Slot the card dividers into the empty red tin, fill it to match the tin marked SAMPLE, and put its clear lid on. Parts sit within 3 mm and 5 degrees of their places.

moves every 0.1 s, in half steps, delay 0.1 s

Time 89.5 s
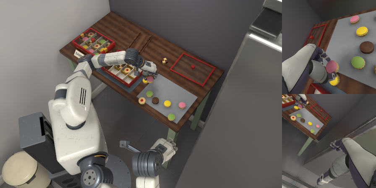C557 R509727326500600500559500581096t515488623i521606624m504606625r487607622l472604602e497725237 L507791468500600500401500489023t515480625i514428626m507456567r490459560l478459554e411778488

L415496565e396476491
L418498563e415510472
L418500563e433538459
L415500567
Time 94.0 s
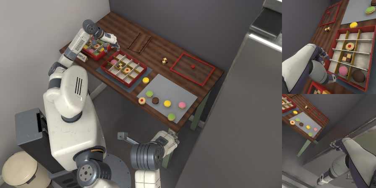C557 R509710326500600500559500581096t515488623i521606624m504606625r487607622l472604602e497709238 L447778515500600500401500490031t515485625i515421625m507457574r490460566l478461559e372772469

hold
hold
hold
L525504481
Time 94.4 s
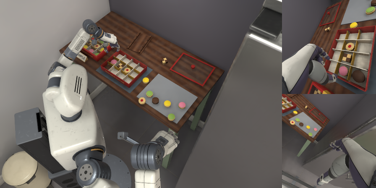C557 R509711326500600500559500581096t515488623i521606624m504606625r487607622l472604602e497709237 L447779515500600500401500490031t515485625i515421625m507457574r490460566l478461559e372772468

L553512461
L572516448
L581520440
L583520439
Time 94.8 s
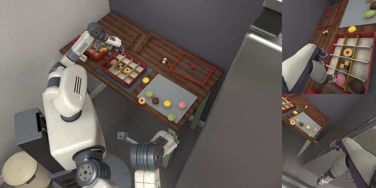C557 R509710326500600500559500581096t515488623i521606624m504606625r487607622l472604602e497709237 L454780510500600500401500490031t515485625i515421625m507457574r490460566l478461559e374773469

L583520439
L583520439
L583522439
L585522440
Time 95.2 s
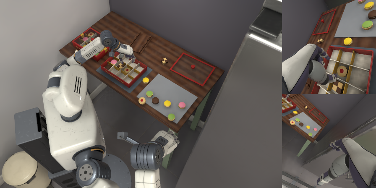C557 R509710326500600500559500581096t515488623i521606624m504606625r487607622l472604602e497709237 L474785495500600500401500490031t515485625i515421625m507457575r490460566l478461559e380773473

L583522441
L581526440
L578534443499502497500e565524502
L556546459
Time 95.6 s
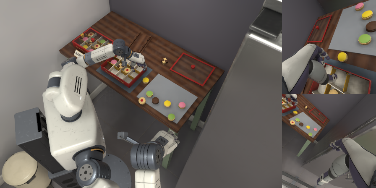C557 R509710326500600500559500581096t515488623i521606624m504606625r487607622l472604602e497709237 L492790482500600500401500490031t515485625i515421625m507457575r490460566l478461559e392772478

L531554477
L509538490
hold
hold
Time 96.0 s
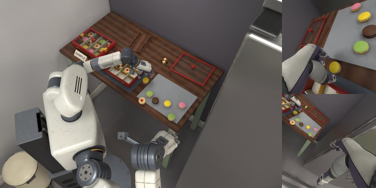C557 R509710326500600500559500581096t515488623i521606624m504606625r487607622l472604602e497709238 L500799476500600500400500490031t515485625i515421625m507457575r490460566l478461559e398778476

hold
L502506501503500499500
L501512503
L501510503
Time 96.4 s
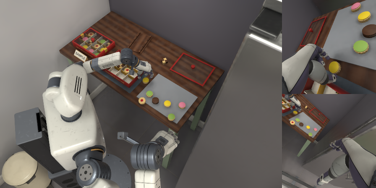C557 R509710326500600500559500581096t515488623i521606624m504606625r487607622l472604602e497709237 L500800476501600501400501490031t515485625i515421625m507457575r490460566l478461559e397778475

hold
hold
hold
L503514499t500495499i500505500
L503526499499498502500
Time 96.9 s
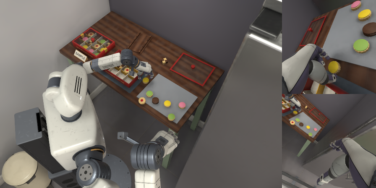C557 R509710326500600500559500581096t515488623i521606624m504606625r487607622l472604602e497709237 L500801477501600501400501490031t515485625i515421625m507457575r490460566l478461559e397778475

L502522501t500495500i500505500
L502506501499500502500t500496500i500504500
Lt500501500i500501500
L500500500t500497500i501503500m500500499r500500499
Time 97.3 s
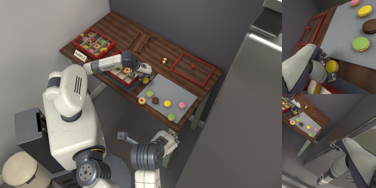C557 R509710326500600500559500581096t515488623i521606624m504606625r487607622l472604602e497709237 L500805477500600501401500490024t515481624i515426625m507457574r490460566l478461559e397779474

Lt500495499i501505499m500500497r500500497l501499498
Lt501494499i501506499
Lt500494499m500500497r500500497l501500497
Lm500500497r500500497l500500498
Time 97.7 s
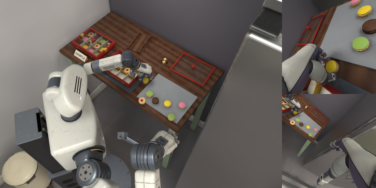C557 R509710326500600500559500581096t515488623i521606624m504606625r487607622l472604602e497709237 L500805477500600501401500490023t515480624i515427625m507456572r490460563l479461557e398779474

L500496500m500500497l500500498
L500490500m500500497r500499498l500499498
L500468500
L495444503
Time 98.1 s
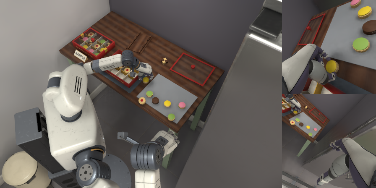C557 R509710326500600500559500581096t515488623i521606624m504606625r487607622l472604602e497709237 L500803477500600500401500490023t515480624i515427625m507456568r490459560l478460554e398779474

L479432512
L459434522
L437456532e447478501
L425484536
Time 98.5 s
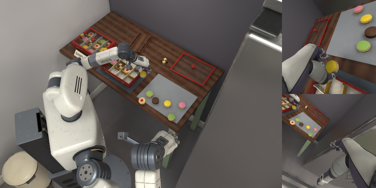C557 R509710326500600500559500581096t515488623i521606624m504606625r487607622l472604602e497709237 L496791479500600501401500490023t515480624i515427625m507456567r490459560l478460554e396774479

L432508532
L452518524
L477514513t501495499m500499499r500499499
L494506506
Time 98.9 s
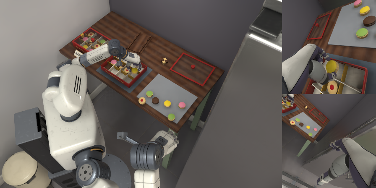C557 R509710326500600500559500581096t515488623i521606624m504606625r487607622l472604602e497709237 L482791486500600500401500490023t515480624i515427625m507456567r490459560l478460554e384773474

hold
L500500500
L498502499
L500514500
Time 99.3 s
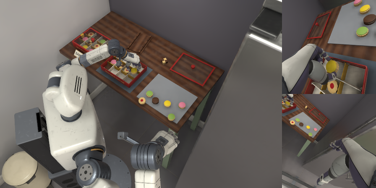C557 R509710326500600500559500581096t515488623i521606624m504606625r487607622l472604602e497709237 L482792486500600501401500490024t515480624i515427625m507455566r490458559l478460554e383773474

L500528500
L500536500
L500534500
L500522500
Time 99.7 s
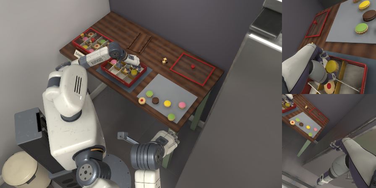C557 R509710326500600500559500581096t515488623i521606624m504606625r487607622l472604602e497709237 L482798487500600500401500490024t515480624i515427625m507455566r490458559l478460554e382775472

hold
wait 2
L500498500t501497500i500503500
L500496500t499500500i500501500
L500492500t500502500i500498500
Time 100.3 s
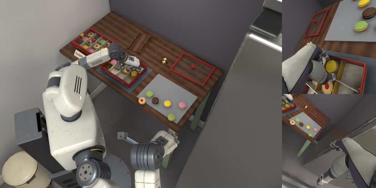C557 R509710326500600500559500581096t515488623i521606624m504606625r487607622l472604602e497709237 L482799487500600501401500490024t516480624i515427625m507455566r490458559l478460554e381776471

L501486498t500504500i500496500
L505462491t500503500
L515442480m500500502r500501502l500500501
L535446452i500499500m500501505r500500502l500500502
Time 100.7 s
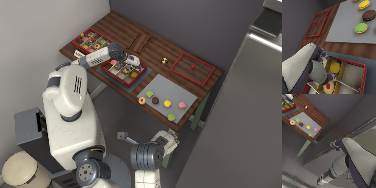C557 R509710326500600500559500581096t515488623i521606624m504606625r487607622l472604602e497709237 L482795486500600501401500490029t515484624i515424625m507455566r490458559l478460554e382775472

L552464426i500499500m500501505r500500503
L560484413m500501505r500500503l500500502
L564494409i500499500e580518512
L564500409r500500502l500500502e591530498
